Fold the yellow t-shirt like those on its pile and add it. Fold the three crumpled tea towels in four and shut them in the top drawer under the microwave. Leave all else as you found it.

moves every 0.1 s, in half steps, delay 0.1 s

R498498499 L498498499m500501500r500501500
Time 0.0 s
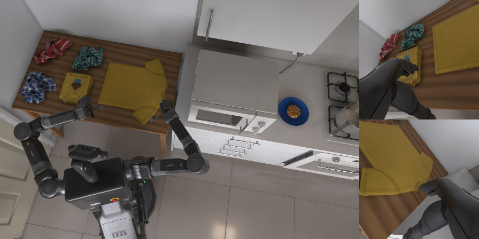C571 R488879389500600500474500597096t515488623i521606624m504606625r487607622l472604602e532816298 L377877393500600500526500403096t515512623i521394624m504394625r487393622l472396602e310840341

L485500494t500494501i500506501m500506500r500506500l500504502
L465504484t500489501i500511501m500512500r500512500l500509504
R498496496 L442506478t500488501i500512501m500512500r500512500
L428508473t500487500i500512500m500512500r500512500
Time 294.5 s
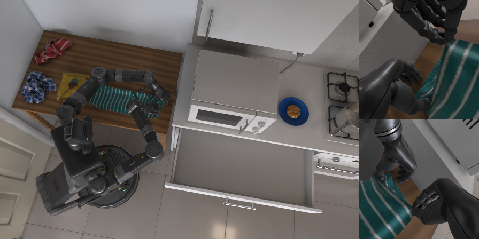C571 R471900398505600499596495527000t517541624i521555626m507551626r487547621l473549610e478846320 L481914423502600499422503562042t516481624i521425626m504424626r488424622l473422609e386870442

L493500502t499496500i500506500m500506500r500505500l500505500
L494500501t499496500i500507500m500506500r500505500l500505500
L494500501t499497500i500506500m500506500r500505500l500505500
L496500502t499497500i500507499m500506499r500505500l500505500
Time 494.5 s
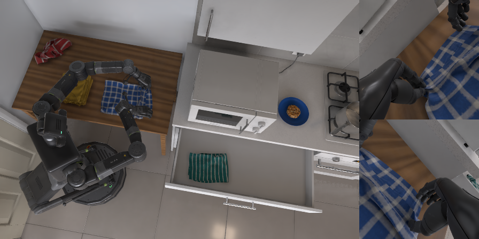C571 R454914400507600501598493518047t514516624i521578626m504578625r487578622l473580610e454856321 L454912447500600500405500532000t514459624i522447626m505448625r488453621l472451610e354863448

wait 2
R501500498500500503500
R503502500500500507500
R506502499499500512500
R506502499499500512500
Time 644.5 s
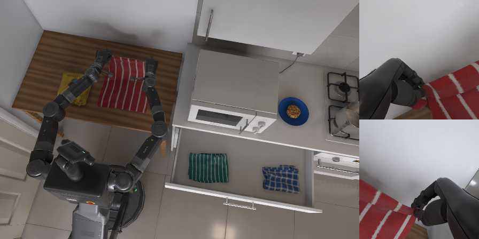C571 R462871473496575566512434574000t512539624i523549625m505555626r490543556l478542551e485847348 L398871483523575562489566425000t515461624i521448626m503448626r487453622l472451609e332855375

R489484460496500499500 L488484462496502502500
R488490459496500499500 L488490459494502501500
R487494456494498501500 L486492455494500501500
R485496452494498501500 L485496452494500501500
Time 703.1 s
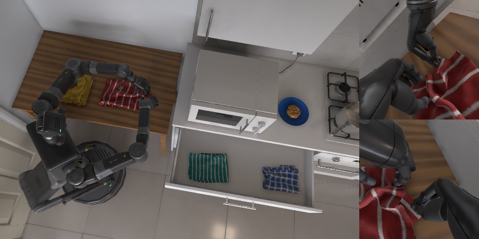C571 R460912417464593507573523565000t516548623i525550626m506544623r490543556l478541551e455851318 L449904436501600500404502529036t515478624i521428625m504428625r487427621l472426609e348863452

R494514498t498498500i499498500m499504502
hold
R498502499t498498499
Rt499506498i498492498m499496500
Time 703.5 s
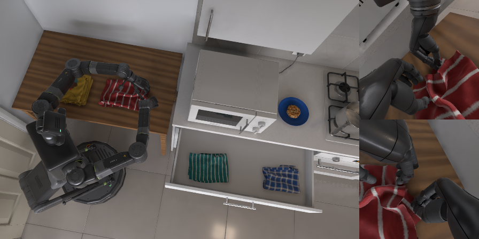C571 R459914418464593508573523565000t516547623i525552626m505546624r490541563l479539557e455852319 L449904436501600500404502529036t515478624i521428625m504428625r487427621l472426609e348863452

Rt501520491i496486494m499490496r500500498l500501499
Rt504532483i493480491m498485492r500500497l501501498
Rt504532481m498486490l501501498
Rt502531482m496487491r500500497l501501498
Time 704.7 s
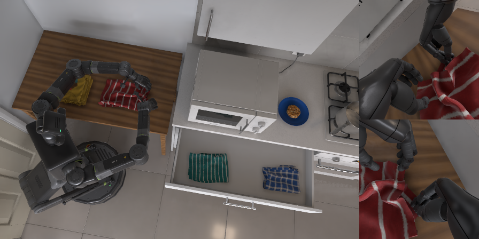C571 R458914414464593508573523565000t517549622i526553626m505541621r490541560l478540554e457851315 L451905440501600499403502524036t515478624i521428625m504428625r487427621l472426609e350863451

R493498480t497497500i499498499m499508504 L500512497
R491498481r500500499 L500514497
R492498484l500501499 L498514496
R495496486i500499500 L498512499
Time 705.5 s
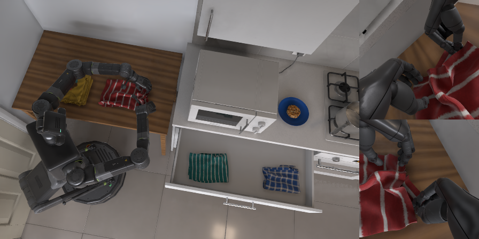C571 R456915409464593508573523565000t517549621i527549625m505540621r490541561l479540555e459850311 L451910441501600499403501524036t515478624i521428625m504428625r487427621l472426609e350865451

Rt503528484i493483492m498492495r499500497l500501498
Ri496481491l500501498
Rr500501498l500501498
Rt505528484i495481491m499493496r500501498l500501498
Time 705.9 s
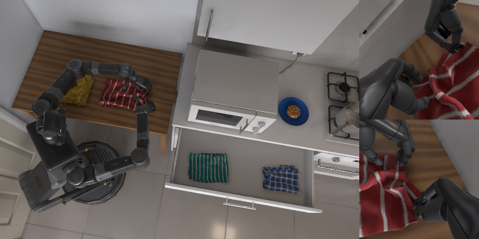C571 R456914409464593508573523565000t514551621i523549625m505537620r490541557l478541552e459850310 L451910441501600499403501524036t515478624i521428625m504428625r487427621l472426609e350864451

Rm499493495
Rr500501499
R500496497t505528483
R502490497i494482491
R506486499
R509484501
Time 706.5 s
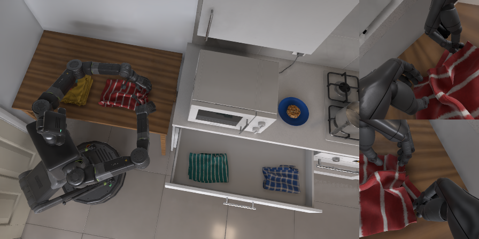C571 R456914409464593508573523565000t515552621i524548625m505538620r490543556l478542551e459850310 L451910441501600499403501524036t515478624i521428625m504428625r487427621l472426609e350865451

R509486504
R507490508
R506496512
R504498518
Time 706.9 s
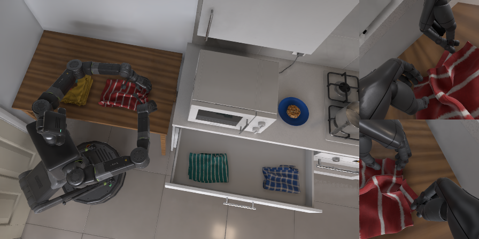C571 R458912410464593508573523565000t515552621i524547625m505538620r490543556l478542551e458849311 L451910441501600499403501524036t515478624i521428625m504428625r487427621l472426609e350865451

R505498521
R503498520t500491503i500503500m501512505r500499503l501499503
R502498514t499490503i501503501m501513505r500498506l501498505 L500498497
R501500506t499492502m500512505r500498507l501498506 L500502497
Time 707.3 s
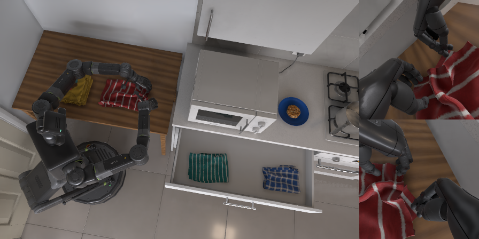C571 R459912415464593508573523565000t515552621i524549625m505539620r490542557l478542551e457850315 L451910441501600499403501524036t515478624i521428625m504428625r487427621l472426609e350865451

R500504500t498495500i500498499m500509504r500499503l500499503 L500508497
R498508499t498494501i499498499m499509505r500500501 L498514499
R497508498 L498516499
R497508498t497495501i500499500m499508505r500500499l501500499e498500503 L498516499
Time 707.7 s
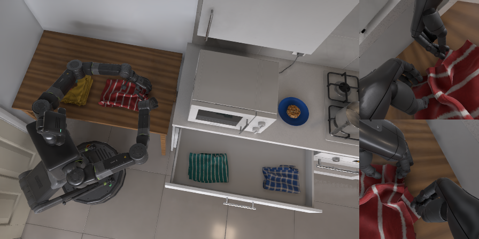C571 R459913416464593508573523565000t516552620i526551626m505541619r490541562l478540557e456851317 L451912441501600499403501524036t515478624i521428625m504428625r487427621l472426609e350865451

R498508496 L498512499
Rt497494501i500499500m499509505r500501499 L497506498
Rl500500499
Rr500501499 Lm499499500
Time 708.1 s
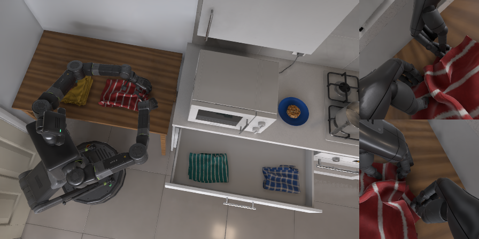C571 R459915416464593508573523565000t515551620i526551626m505541619r490541561l479540556e456851317 L451914441502600499403502524035t515478624i521428625m504429625r487427621l472426609e349867451

Rm498509506
L500500500r501501500
Rt496494501i501500500 L501500506502498501500
L499500512
L500500517500496500500
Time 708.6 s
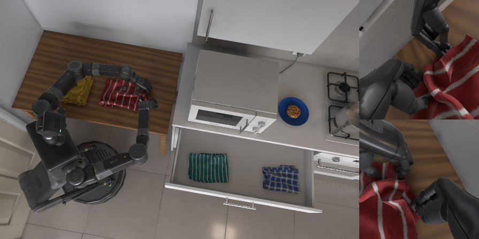C571 R459915416464593508573523565000t516551619i527551626m505541619r490542561l479540555e456851317 L451914442501600500403501523036t515479624i521428625m504428625r488428621l472426609e350867451

L500500520m500499501
Ri500501500 L500500520500496500500
L501500523
L501500526502496501500i501500501
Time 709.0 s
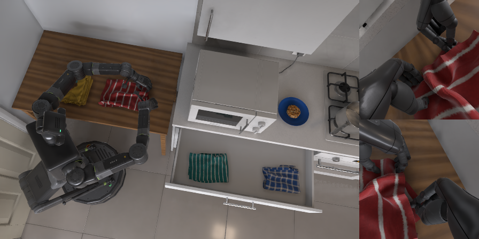C571 R459915416464593508573523565000t516550619i527550626m505541619r490542561l479540555e456851317 L451914446502600499402502521036t515479624i521428625m504428625r488428621l472426609e350867451

L501500526
Rt497498501i499498499m498504505 L500500524502496501500
Rt499511496i497491497m499499502 L500500524
Rt501524488i494485493m498493497r499500499l500501499 L499500522500496500500m500499500
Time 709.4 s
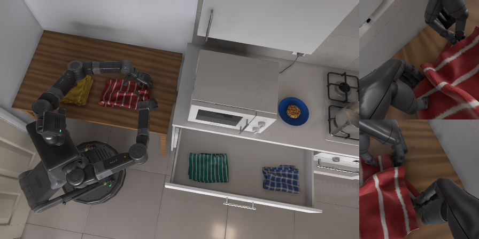C571 R459915415464593508573523565000t515550619i526549625m505539620r490542561l479540555e456851317 L452914451502600500402502519036t515479624i522428626m504428625r488428621l472426609e350867450

Rt503527485i493485493m498492495r499500497l500501498 L500500520i499500499
Ri495483492 L500502517
Rt505524486i499482491r500501497l500501498 L499500514500498503500
Rt505525486l500501498
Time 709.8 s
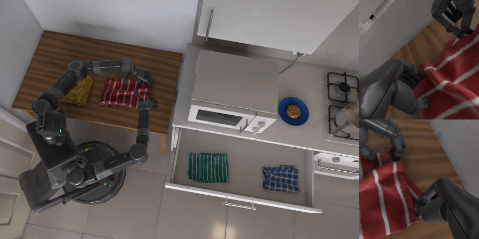C571 R459915416464593508573523565000t514553620i521548625m505537619r490542558l478541553e456851317 L452914455502600499402502518036t515479624i521428625m504428625r488428621l472426609e351867450

Rr500501498 Lt500500501
Rm498493496
Rt505525486i495482491m499493496r500501499
Rt505525485 Lm500500501
Rm499492495
hold
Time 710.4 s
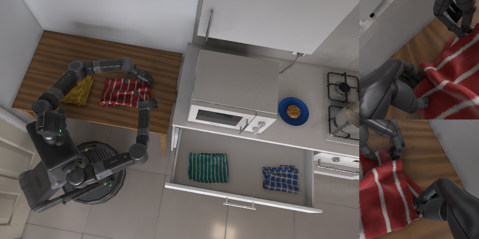C571 R459915416464593508573523565000t515556620i524548625m505539621r490543556l478542551e456851317 L452914456501600499401501517036t515478625i521428625m504428626r488428621l472426609e352866450

Lt500500499
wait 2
R504490498t504519489i495485493m499495496r500500501
R507484498t501499498i498499498m501510501r500499502l501499503
R510478497t500476504i501514501m501525505r500499505l501497505
R510476497t500469504i501521500m502530506r500498505l500498504 Lm500499500
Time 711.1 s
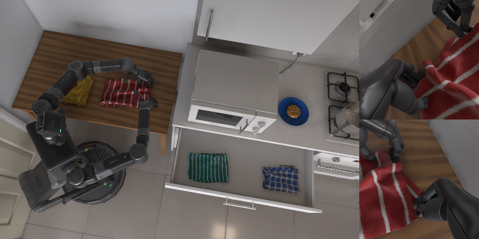C571 R459913416464593508573523565000t515555620i523550625m505540620r490543557l478541552e456851317 L452914456501600499401501517036t515478624i521428625m504428626r488428621l472426609e352866450

R510474497t500469506i501519501m501527507
R507476498t500468508i500517502r500500502l501500502
R503480500494506501500t499487502i499505500m500510502r500500502l501500502
R499480504488510499500r500500502
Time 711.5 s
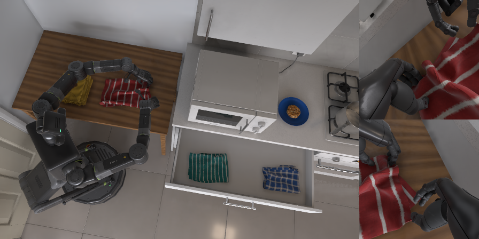C571 R461909415464593508573523564025t515527624i524569625m506567625r490541562l478539556e456849316 L452914456501600499401501517036t515478624i521428625m504428625r488428621l472426609e351867450

R495480511487514498500i500501500r500500502l500500502
R494482515484514498500r500500502
R494484518484516498500l500500502
R493484520484514498500r500499501 Li500501501
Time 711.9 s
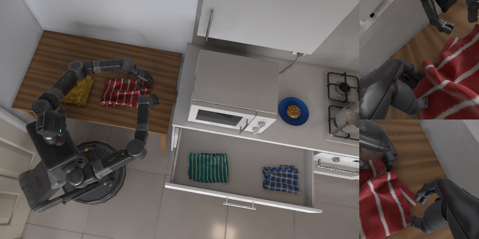C571 R461905417465594502578528555033t515523625i524571625m506571625r490541564l478539559e453845323 L452914456501600499401501517036t515478624i521428625m504428625r488428621l472426609e351866450

R493486520487514498500r500499501
R494490515487514498500
R493494510487512498500
R494498505488510499500
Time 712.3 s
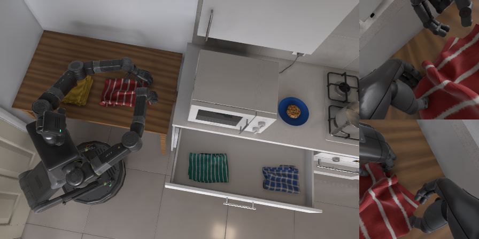C571 R460903421466594496584532544033t515523625i524571625m506571625r490540566l478539560e447843333 L452914456501600499401501517036t515478624i521428626m504428625r488428621l472426609e351866450

R494506501
R494514498e498520506 Li501500499
R495518496e502526501
R497518498e500524503
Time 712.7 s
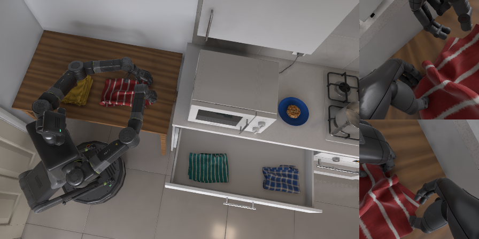C571 R459904422466594493586534538033t515523625i524571625m506571625r490540566l478539560e443845337 L452914456501600499401501517036t515478624i521428626m504428625r488428621l472426609e352867450

R498508499e498516503 Lm499500501
Re498508503
R500498497 Lt500500501
Li499500500
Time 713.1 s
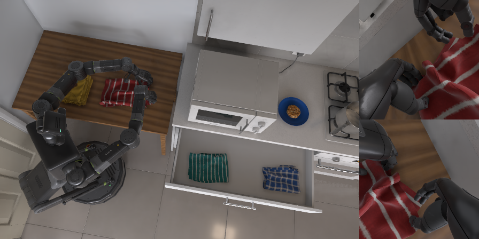C571 R458907422466594493586534538033t515523625i524571625m506571625r490540566l478539560e444848337 L452914456501600499401501517036t515478624i522428625m504428626r488428621l472426609e351867450

hold
hold
R500504497 Lm501499500
R500510497
R500514497498500499500e495520506 Lt500500499
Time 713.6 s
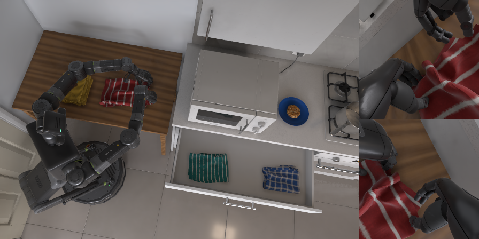C571 R458908422466594493586534538033t515523625i524571625m506571625r490540566l478539560e444848337 L452914456501600499401501517035t515478625i521428625m504428626r488428621l472426609e351867450

hold
hold
hold
R500498497 L500498497
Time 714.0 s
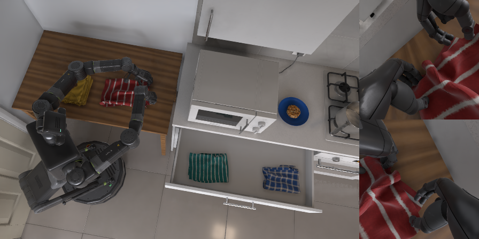C571 R459910422467594492586534538033t515523625i524571625m506571625r490540566l478539560e443850337 L452914456501600499401501517036t515478624i521428625m504428625r488428621l472426609e351867450

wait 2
Lt500500501i500500501
Lm499500500
hold
R500502497
R500506497
R500508497
R500510497 Li501499500
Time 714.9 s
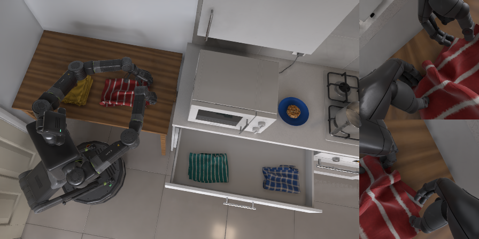C571 R459911422467594492586534538033t515523625i524571625m506571625r490540566l478539560e443851337 L452914456501600499401501517035t515478625i521428626m503428625r488428621l472426609e352867450

R500510497 L500500497501500498500m501500500
R500508497499500502500 Lt499500499
hold
Li500499499
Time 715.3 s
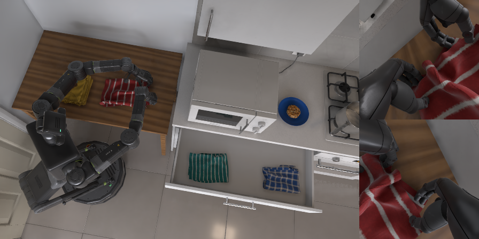C571 R459913422466594492586534538032t515523625i524570625m506571625r490540566l478539560e443852337 L452914456502600500401502517035t515478624i522428626m504428625r488428621l472426609e351867450

Ri500501500 Lm500499501
hold
Li499500500
R498502496i500502500
R496502492500502500500
R497502488500504500500
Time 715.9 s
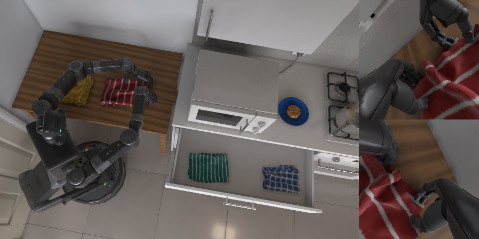C571 R459913422466594492586534538032t515523625i524570625m506570625r490540566l478539560e443852338 L452914456502600500401502517036t515478624i521428625m504428625r488428621l472426609e351867450

R495500484500504500500m500502501 Lt500500501
R496500482500504500500
R495502479498506499500i500501501 Lm499499500
R495502479497506500500
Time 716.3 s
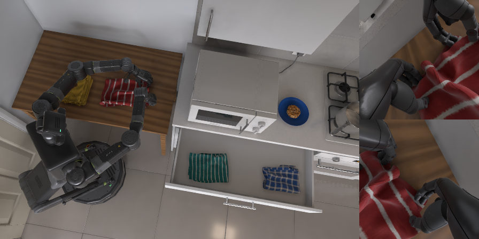C571 R458913420466594493587534536033t515523625i524571625m506571625r490540566l478539560e445852335 L452914456502600500401502517036t515478625i521428625m504428625r488428621l472426609e351867450

R495502476499506502500 L498500499
R495502476499506502500
R495502476499506502500
R495502476499506502500i500501500
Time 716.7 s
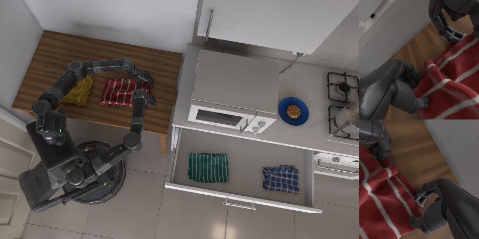C571 R457912417466594494588534532033t515523625i524571626m506571626r490540566l478539560e448851332 L452914456502600500401502517036t515478625i521428625m504428625r488428621l472426609e351867450

R493502475499506502500m500501500 L498500499t501500500
R495502476499506502500
R495502479500506500500
R497502480498506499500 Lm500499500
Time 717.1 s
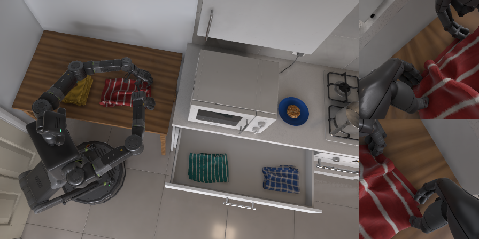C571 R456912413466594495589534529034t515523625i524572626m506572625r490540566l478539560e450851328 L452914456502600500402502517036t515478625i521428625m504428625r488428621l472426609e351867450

R496502482i499500500m500501500 Lt500501499m501500500
R496502485499504502500
hold
Lt499501500
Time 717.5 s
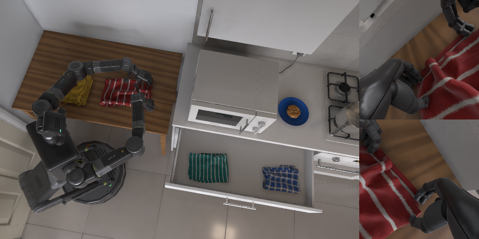C571 R455912411466594496590534526034t515523625i524571625m506571625r490540566l478539560e451850326 L452914456502600500401502517035t516478624i521428625m504427625r488428621l472426609e351867450

hold
Ri499500500 Lt498501501i501500501
hold
R500498493t500495500i499505500m500506500 L498496499t498503501i500499501m500499500r499499500l500498500
R500490493t500493500i499508500m500509500 L498490499
R501486496498502499500t500494500i500509500m500509501 L500484497500502500500l500499500
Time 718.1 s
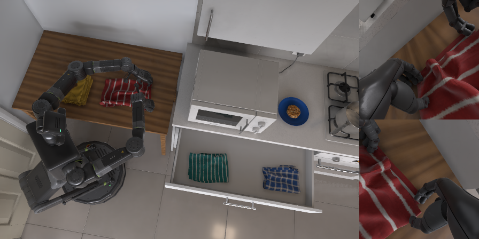C571 R455912410466594496590534526038t515520625i523573625m507574625r490540566l478539560e452850326 L452914456502600500401502517037t515479625i521427626m504427625r488427621l472425609e351867450

R498486499499506494500i500507500 L500482497500504500500r500499500
R497490500499510492500i501500500m500499500 L500484497500508500500t500499499i500500499
R496496502498514489500e488484516 L500486497501512498500
R495498504499516487500 L501488496501514498500
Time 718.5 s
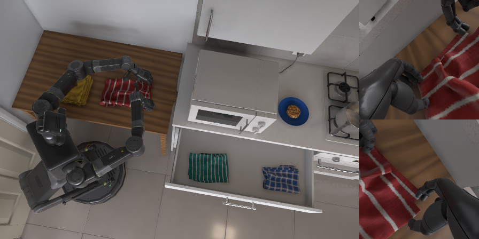C571 R455910411469595497593531521049t515516625i524580625m506580626r490540566l478539560e451849327 L452912456502600499402502521038t514480624i521427626m504426625r487426621l472424609e351866450

R493498510499518484500m500499500 L499488494498514499500
R493498510499518484500i500499500m500499500 L499490494498514499500
R493498512499518484500 L499490494501516498500
R493500512499518484500 L498492493500516500500
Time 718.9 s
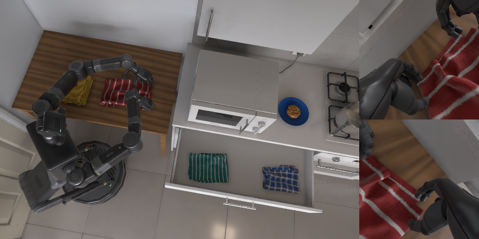C571 R455911413479598500597521508047t515516625i524578625m506578625r490540566l478539560e448846331 L452910456503600499405503531038t515479624i521427625m504426625r487426621l472424609e353866450

R492500511498518486500e475520534 L498492493500516500500
R493500510498518486500e477528528 L498492496500514500500
R494502505498516486500e478532526 L500492497501514498500
R495502504499514487500e480526520 L500492497501512498500
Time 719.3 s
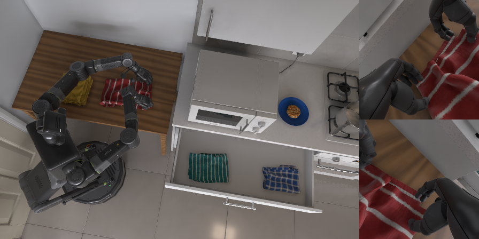C571 R454911416490599500599510495047t515516625i524578625m506578625r490540566l478539560e443849337 L452909455503600499409503541038t515479624i521427625m504426625r487426621l472424609e355866449

R497506500500510490500 L498494496500508500500
R498510499499506494500e490524510 L498494496500504500500
R500516497e495528504 L500494497500502500500
R500516497e497524500
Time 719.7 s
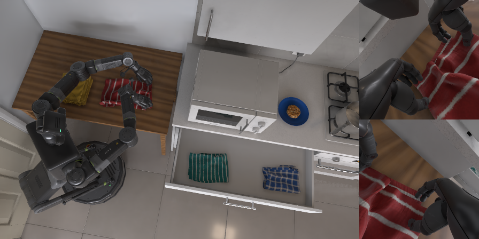C571 R453913416495600500599505489047t515516625i524578625m506578625r490540566l478539560e441853340 L452908455503600499411504546038t515479624i521427625m504426625r487426621l472424609e356865448

hold
hold
R500504497
hold
Ri500501500m500501500
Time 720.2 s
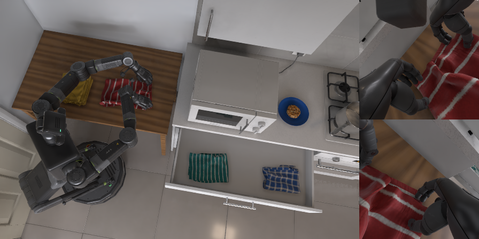C571 R454914416496600500599504489046t515516625i524577625m506577625r490540566l478539560e440856340 L452908455503600499411504546038t515479624i521427625m504426625r487426621l472424609e356865448

R498504496502500501500t500505500i500496500m500496500
R495504496
R494504498t500505500i500496500m500496500
R491504499t500505500i500496500m500496500
R491504499t500505500i500496500m500496500
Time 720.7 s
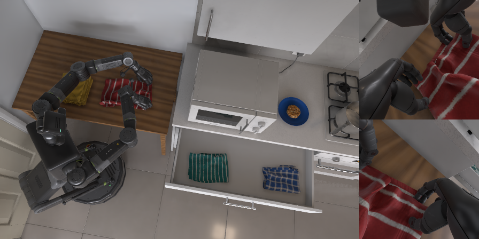C571 R453914416496600501599504489038t515520625i524574625m506573625r490540566l478539560e441856340 L452908455503600499411504546038t515479624i521427625m504426625r487426621l472424609e356865448

R491504499i500496500m500496500
R491504499t500505499i500496500m500496500
R492504497t500505499i500496500m500496500
R491504496t500505500i500496500m500496500
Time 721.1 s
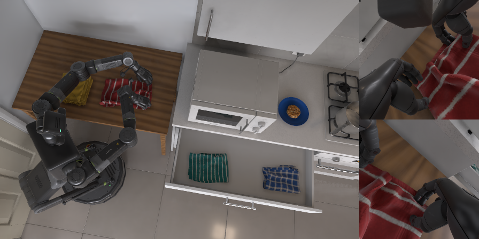C571 R452914417496600501599504489029t515525624i524570625m506568625r490540566l478539560e440856341 L452908455503600499411504546038t515479624i521427625m504426625r487426621l472424609e356865448

R491504496499500502500i500496500m500496500
R491504499t500503500i500496500m500496500
R491504499t500504500i500496500m500496500
Rt500504500i500496500m500496500
